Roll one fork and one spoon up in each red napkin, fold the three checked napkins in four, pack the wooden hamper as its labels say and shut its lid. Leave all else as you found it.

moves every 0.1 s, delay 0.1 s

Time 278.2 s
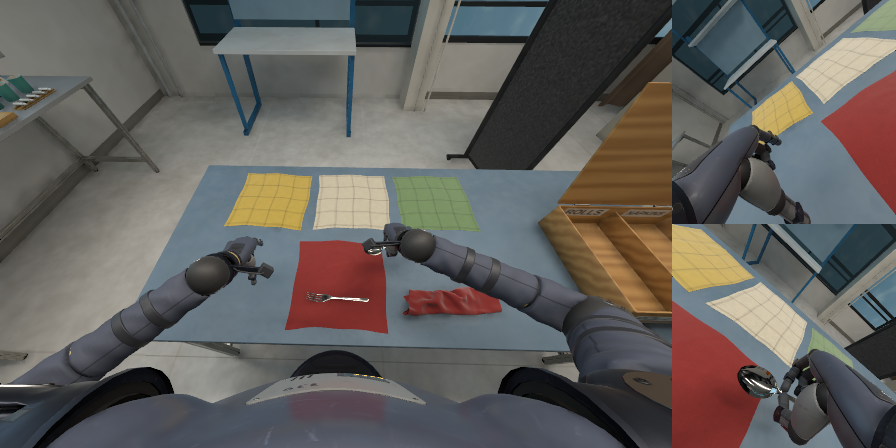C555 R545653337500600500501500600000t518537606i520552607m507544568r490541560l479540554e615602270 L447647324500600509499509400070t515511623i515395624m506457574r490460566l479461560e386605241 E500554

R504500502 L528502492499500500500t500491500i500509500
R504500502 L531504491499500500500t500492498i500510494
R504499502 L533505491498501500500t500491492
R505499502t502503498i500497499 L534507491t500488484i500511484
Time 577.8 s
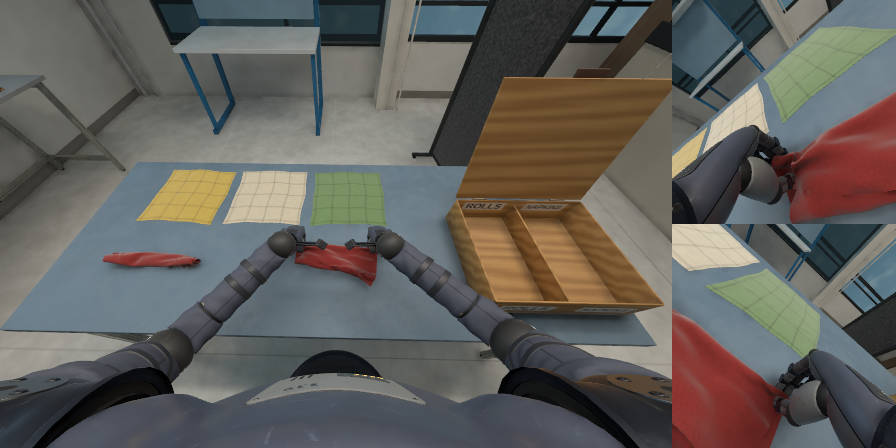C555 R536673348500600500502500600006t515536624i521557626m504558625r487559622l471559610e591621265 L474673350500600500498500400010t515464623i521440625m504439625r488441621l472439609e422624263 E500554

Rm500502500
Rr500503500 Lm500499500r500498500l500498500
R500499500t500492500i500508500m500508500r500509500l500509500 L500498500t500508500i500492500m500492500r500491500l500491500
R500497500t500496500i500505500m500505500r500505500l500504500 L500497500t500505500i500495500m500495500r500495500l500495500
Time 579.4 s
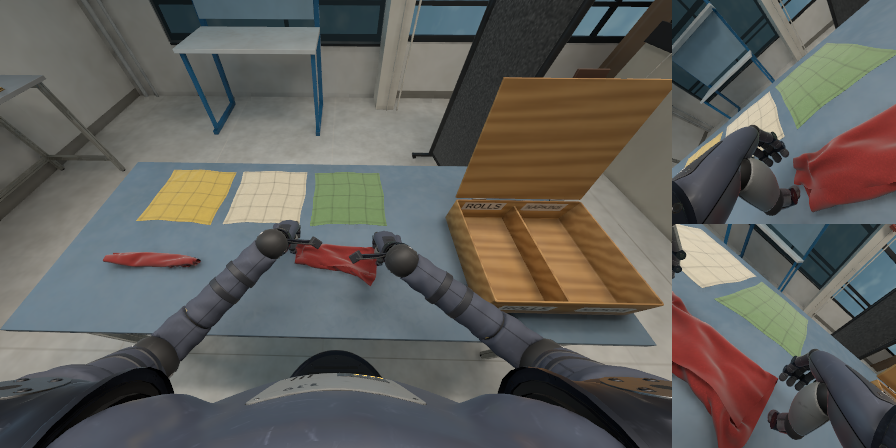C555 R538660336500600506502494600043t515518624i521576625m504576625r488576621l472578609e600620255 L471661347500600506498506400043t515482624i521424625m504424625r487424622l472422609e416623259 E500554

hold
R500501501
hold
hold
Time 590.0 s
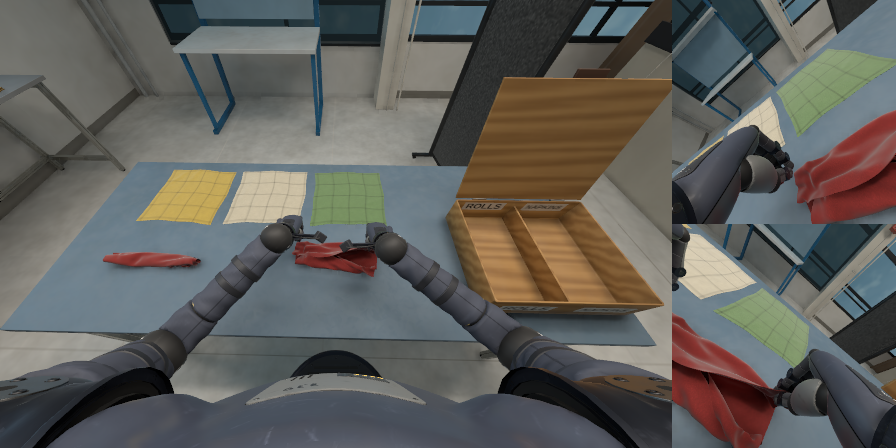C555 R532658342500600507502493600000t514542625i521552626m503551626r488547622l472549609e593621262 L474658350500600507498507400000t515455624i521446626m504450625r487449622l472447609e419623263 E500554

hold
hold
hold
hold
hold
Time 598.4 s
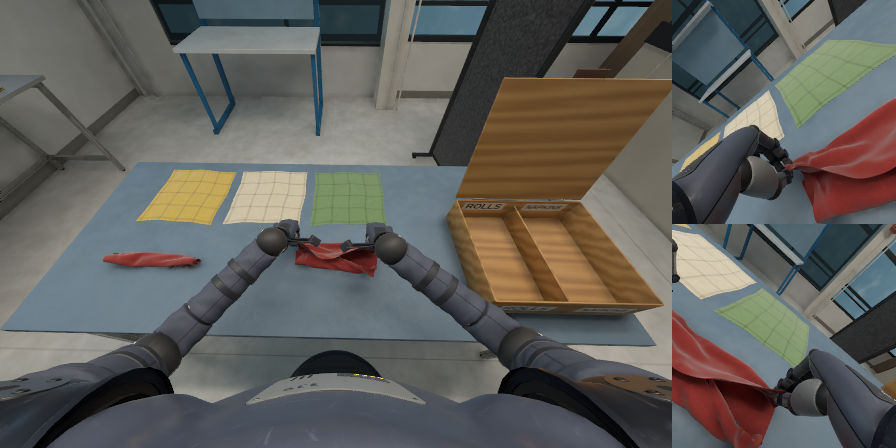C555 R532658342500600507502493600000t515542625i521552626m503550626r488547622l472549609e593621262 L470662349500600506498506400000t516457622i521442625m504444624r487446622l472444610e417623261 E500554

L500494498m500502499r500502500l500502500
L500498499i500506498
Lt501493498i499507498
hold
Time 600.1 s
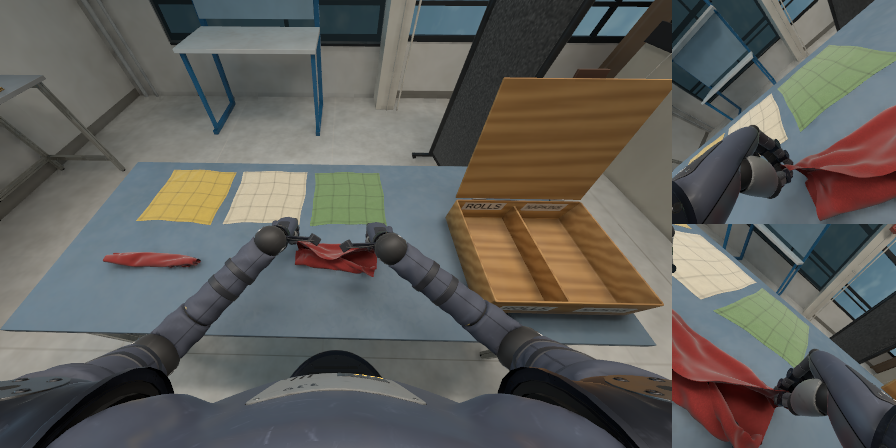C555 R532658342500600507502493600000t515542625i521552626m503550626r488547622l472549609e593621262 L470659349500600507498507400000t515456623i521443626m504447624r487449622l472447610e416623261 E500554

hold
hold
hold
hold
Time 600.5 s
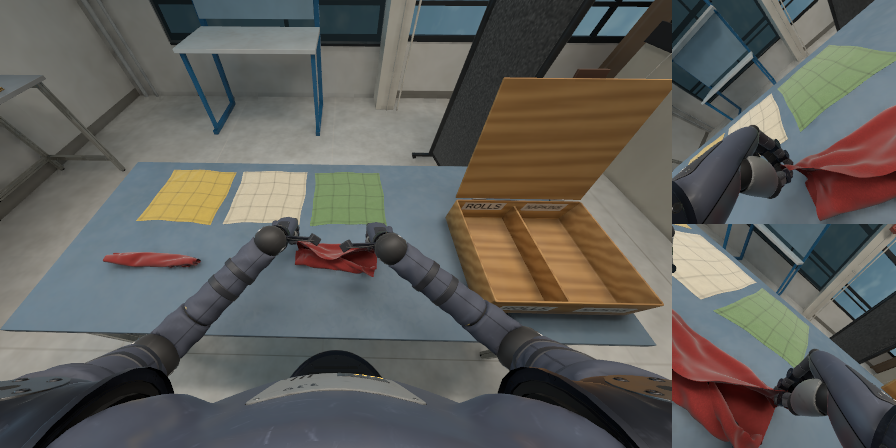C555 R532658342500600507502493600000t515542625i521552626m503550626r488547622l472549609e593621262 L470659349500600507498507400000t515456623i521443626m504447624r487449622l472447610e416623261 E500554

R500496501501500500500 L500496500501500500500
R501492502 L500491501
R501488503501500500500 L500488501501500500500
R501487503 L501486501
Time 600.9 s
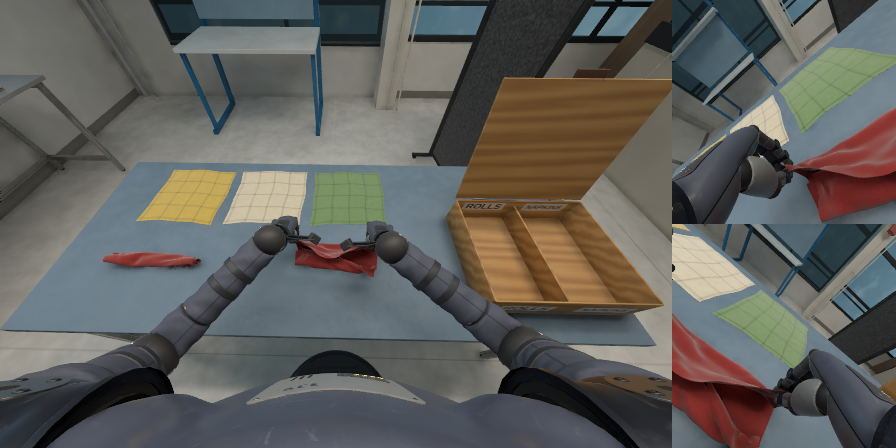C555 R533656343500600508502492600000t515542625i521552626m503550626r488547622l472549609e593621262 L470656349500600508498508400000t515456623i521443625m504447624r487449622l472447610e416623261 E500554

R501486503501500500500 L501485501501500500500
R501485504501500500500e503496507 L501484502
R500483504502500500500 L500483501501500500500
R500483504 L500482501502500500500e497496507
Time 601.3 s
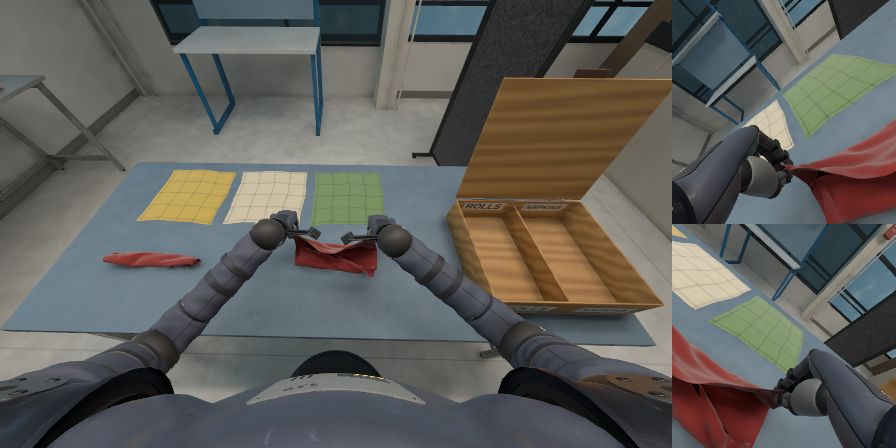C555 R533649345500600509502491600000t515542625i521552626m503550626r488547622l472549609e594620264 L471650350500600509498509400000t515456623i521443625m504447624r487449622l472447610e416622263 E500554

R501483504501500500500 L500482502
R501483504501500500500 L501483502501500500500
R501484504502500499500 L501483501501500500500
R501484504 L501483501501500500500
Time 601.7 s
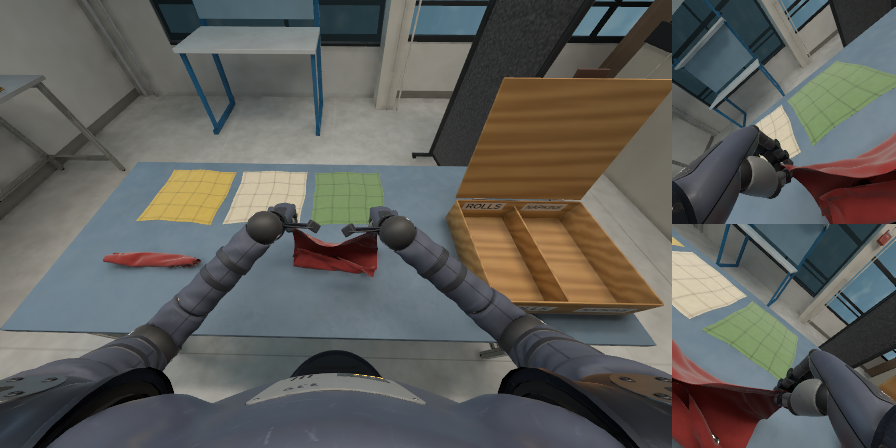C555 R533642346500599511502489599000t515542625i521552626m503550626r488547622l472549609e594618267 L471642350500599511498511401000t515456623i521443625m504447624r487449622l472447610e415621265 E500554

R501485504501500500500 L501484501501500500500
R500486503 L501486501501500500500
R500489503501500500500 L500488501501500500500
R500491502 L500490501501500500500
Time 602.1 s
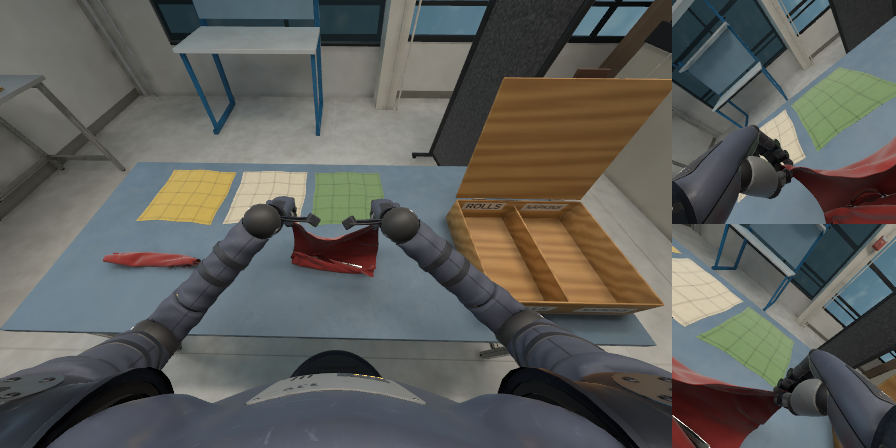C555 R534636348500599513502487599000t515542625i521552626m503550626r488547622l472549609e594617270 L471637351500599513498513401000t515456623i521443625m504447624r487449622l472447610e416620268 E500554

R500494501 L500494500
hold
hold
hold
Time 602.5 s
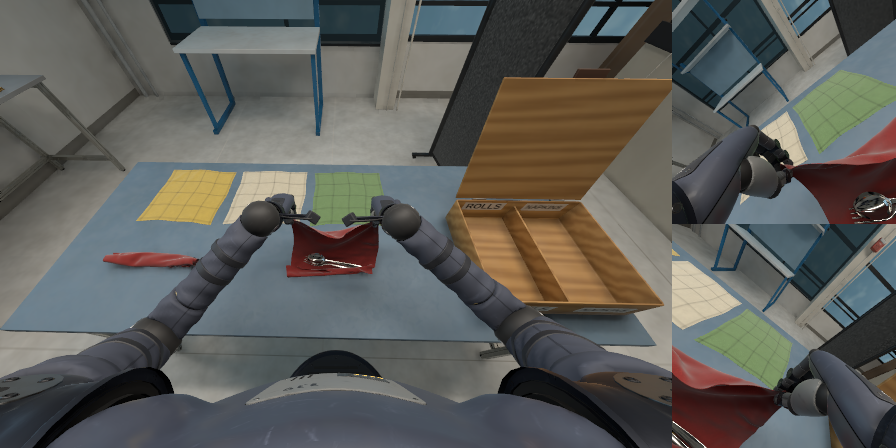C555 R534634348500599514502486599000t515542625i521552626m503550626r488547622l472549609e594617271 L471634351500599514498514401000t515456623i521443625m504447624r487449622l472447610e416620268 E500554

hold
hold
hold
hold
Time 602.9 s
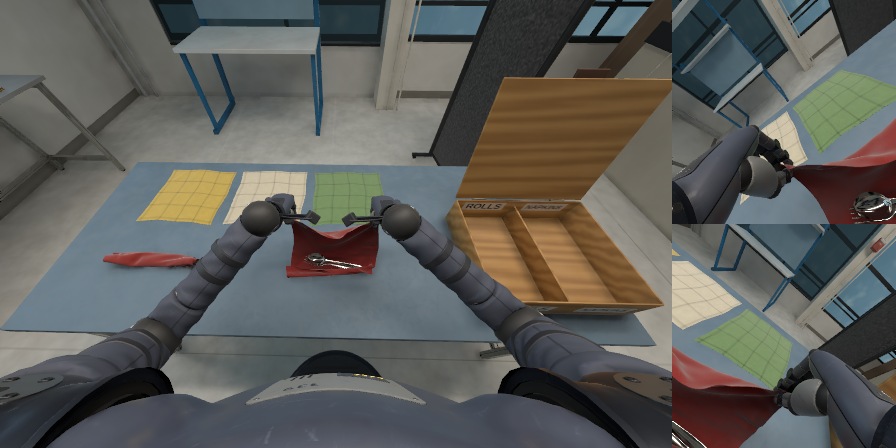C555 R534634348500599514502486599000t515542625i521552626m503550626r488547622l472549609e594617271 L471634351500599514498514401000t515456623i521443625m504447624r487449622l472447610e416620268 E500554

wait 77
R500502493501500500500 L500501493501500500500
R500503485502500500500 L500503485
R500504479502500500500 L500504479502500500500
R500505477502500500500e509502484 L500505477502500500500
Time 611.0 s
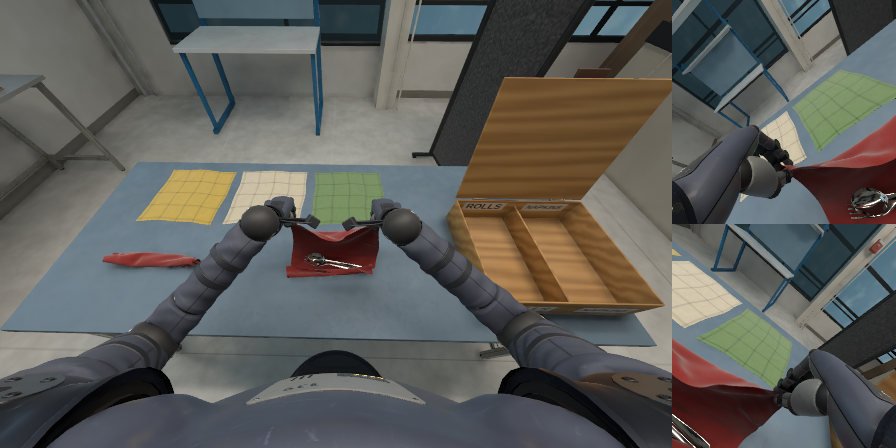C555 R534635345501599515502485599000t514542625i521552626m503550626r488547622l472549609e595618268 L471635348500599514498514401000t515456622i521443625m504447624r487449622l472447610e415620265 E500554

R500508476502500500500e510502482 L500507475502500500500
R500510475502500500500 L500509474502500500500
R500511474502500500500 L500511473502500500500
R500512473503500500500 L499512472503500500500
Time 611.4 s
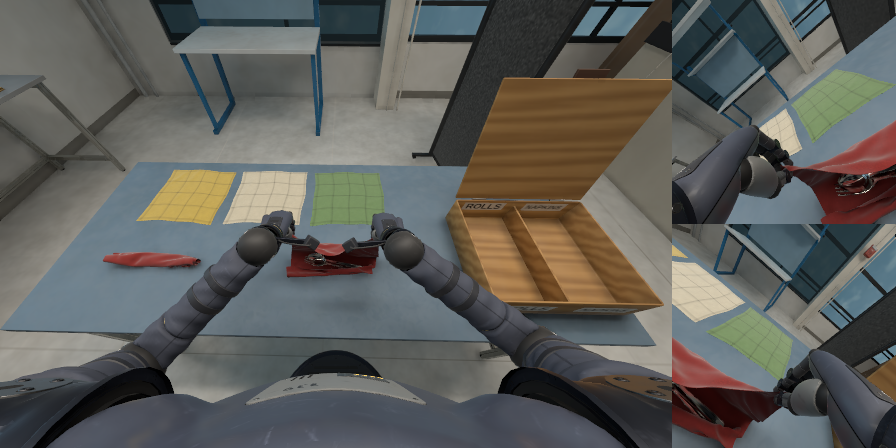C555 R533638335500598518502482598000t514542625i521552626m503550626r488547622l472549609e598619260 L471637338501598518498518402000t515456622i521443625m504447624r487449622l472447610e412622256 E500554

R499514472503500500500 L499513471503500500500e488499471
R499515472503500500500 L500515471503500500500e489498471
R500518472503500500500 L500518472503500500500e491497469
R500520473503500500500 L500521473503500500500
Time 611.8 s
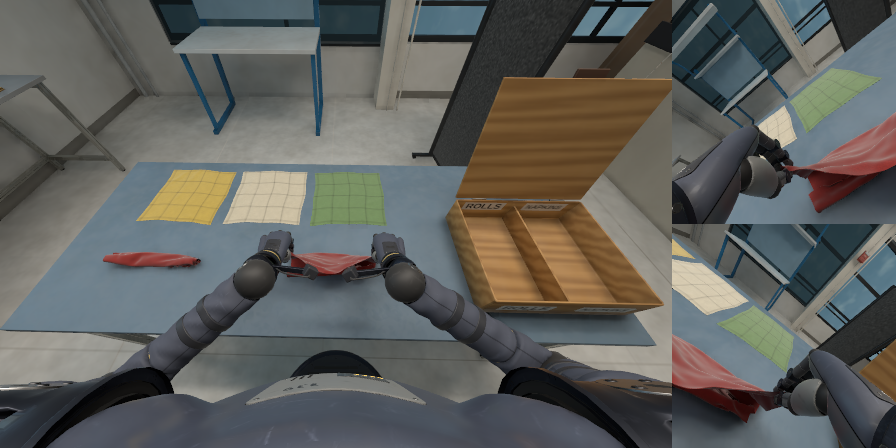C555 R533643324500597522502478597000t514542625i521552626m503550626r488547622l472549609e601620249 L471643326501597522498522403000t515456622i521443625m504447624r487449622l472447610e407622244 E500554

R500522474503500500500 L500522474503500500500
R500523475503500500500 L500522474503500500500
R500522476503500500500e506496478 L500522475504500500500
R500520476503500500500e505496480 L500522476503500500500
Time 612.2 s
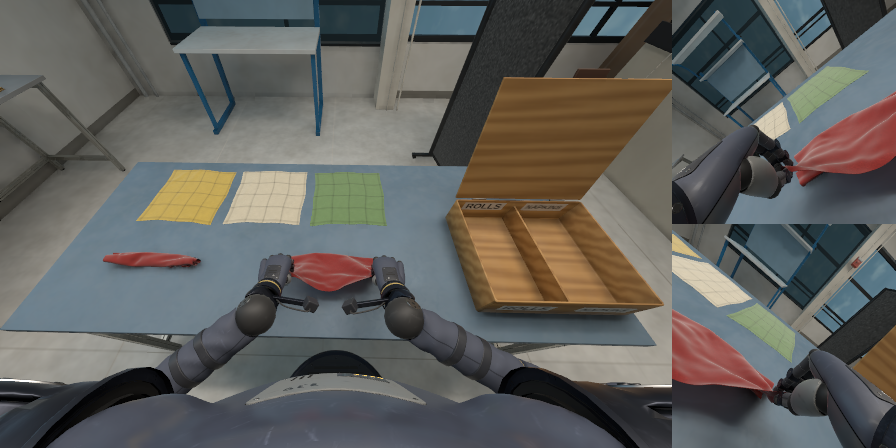C555 R533653313500596527502473596000t514541625i521552626m503550626r488547622l472549609e604620237 L471652315501596527498527404000t515456622i521443625m504447624r487449622l472447610e404620230 E500554

R500519477503500500500e504497481 L500520477503500500500
R499518479503500500500 L499518478503500500500
R500517481503500500500 L499517480502500500500
R500515482502500500500 L500516482502500500500e499494486
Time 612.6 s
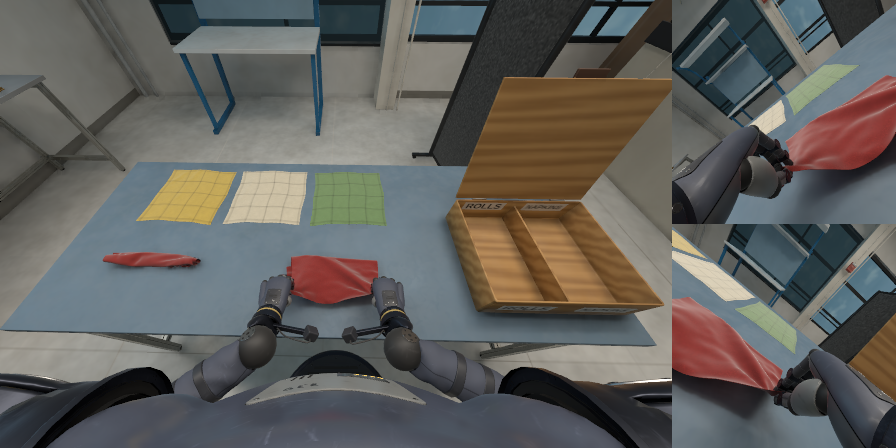C555 R533660304500595531502469595000t514541625i521552626m503550626r488547622l472549609e605618229 L470660306501595531498531405000t515456622i521444625m504447624r487449622l472447610e403617219 E500554

R500514484501500500500 L500514484
R500511487501500500500 L500511487501500500500
R500507493 L500507493501500500500
hold
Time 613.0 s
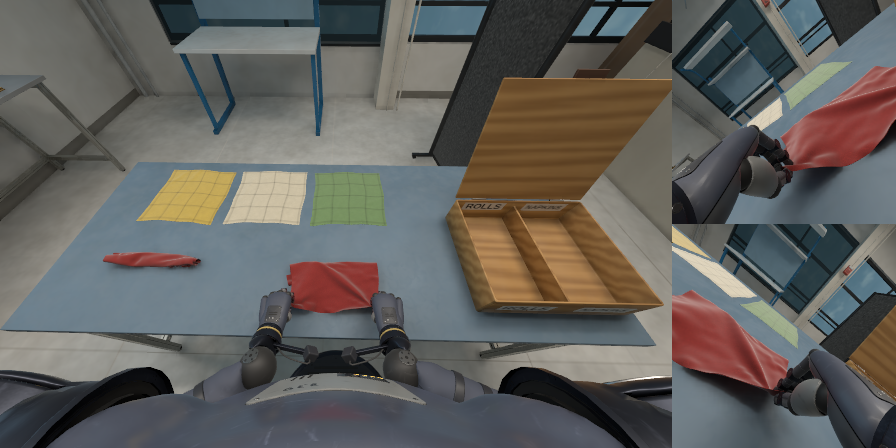C555 R533667296500594534502466594000t514541625i521552626m503550626r488547622l472549609e606617224 L470667298501594534498534406000t515456622i521444625m504447624r487449622l472447610e403615213 E500554

L500500500
hold
hold
hold
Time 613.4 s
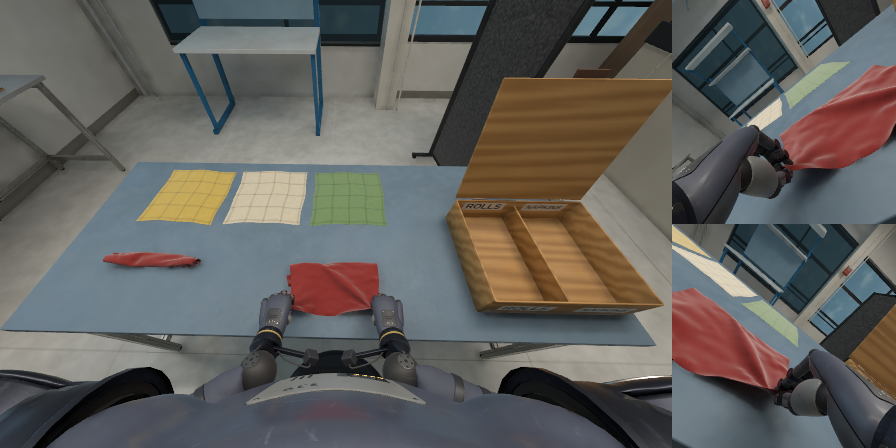C555 R533667296501594534502466594000t514541625i521552626m503550626r488547622l472549609e605617223 L470667297501594534498534406000t515456622i521444625m504447624r487449622l472447610e403615213 E500554

hold
hold
hold
hold
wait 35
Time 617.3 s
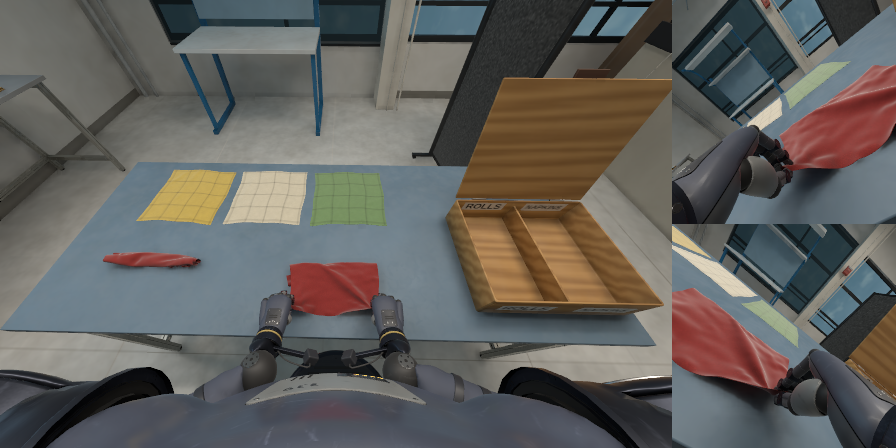C555 R533667296501594534502466594000t514541626i521552626m503550626r488547622l472549609e605617223 L470667297501594534498534406000t515456622i521444625m504447624r487449622l472447610e403615213 E500554

R500500496 L500501496
R500501492 L500501492
R501502489 L499501489
R501502488 L499502488
R500502486 L500503487
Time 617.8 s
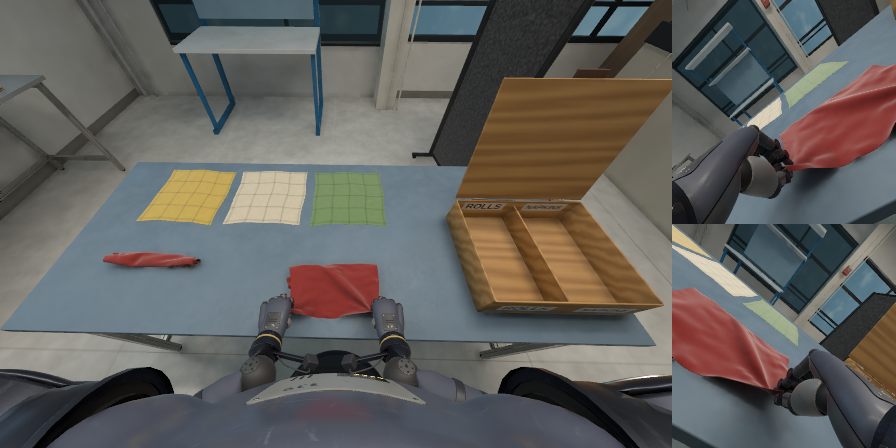C555 R533668293501594534502466594000t514541626i521552626m503550626r488547622l472549609e606617221 L470668294501594534498534406000t515456622i521444625m504447624r487449622l472447610e403614211 E500554

R500502486 L500503486
R500502485 L499502485
R500502486e503497495 L499502485
R500503486 L499502486
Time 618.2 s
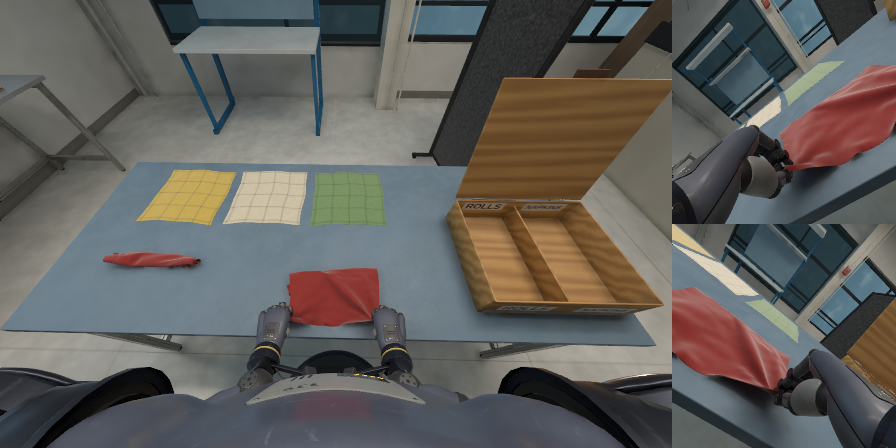C555 R533669287501594534502466594000t514541626i521552626m503550626r488547622l472549609e606615218 L470669289501594534498534406000t515456622i521444625m504447624r487449622l472447610e402612207 E500554

R501502487 L500502487
R501502489 L500502489
R500501492 L500502491e498497498
R500501495 L499501495
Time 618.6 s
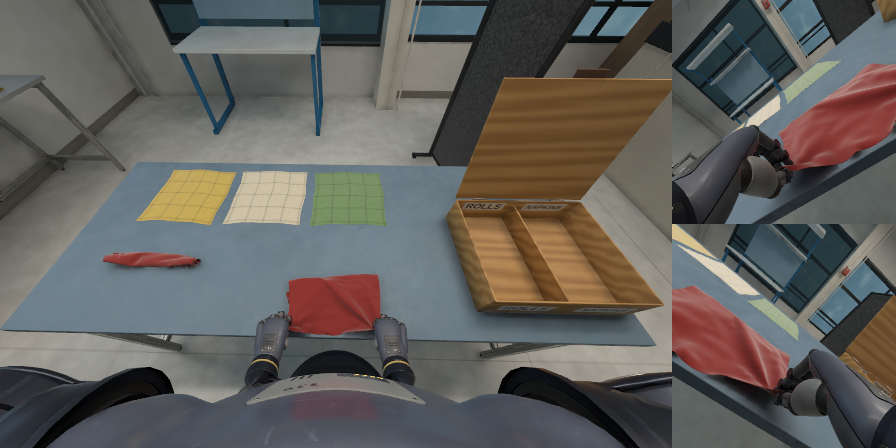C555 R533669282500594534502466594000t514541626i521552626m503550626r488547622l472549609e607614215 L470669283501594534498534406000t515456622i521444625m504447624r487449622l472447610e402609203 E500554

hold
hold
R500500500
hold
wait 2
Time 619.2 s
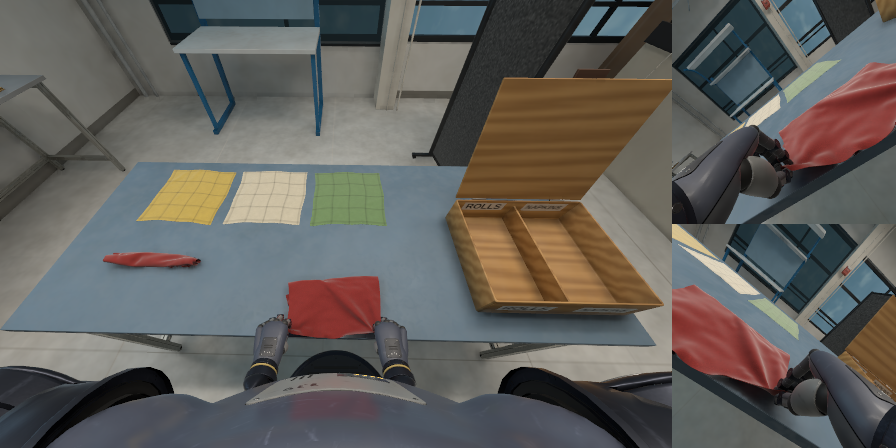C555 R533670280501594534502466594000t514541626i521552626m503550626r488547622l472549609e607614215 L469670282501594534498534406000t515456622i521444625m504447624r487449622l472447610e401609203 E500554

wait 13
R500496504 L500496504
R500492509499500500500 L500492509499500500500
R500490513 L500489513
R500489514499500500500 L500488515498500500500
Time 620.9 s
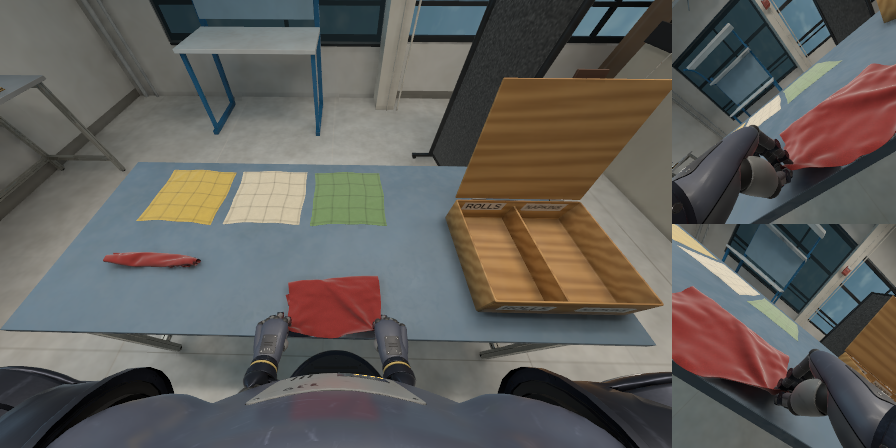C555 R533669282501594534502466594000t514541625i521552626m503550626r488547622l472549609e607614216 L469669283501594534498534406000t515456622i521444625m504447624r487449622l472447610e401609204 E500554

R500487515498500500500 L500487515
R500486516498500500500 L500486516498500500500
R500485518498500500500 L501486517498500500500
R500485520498500500500e500504516 L501485520498500500500
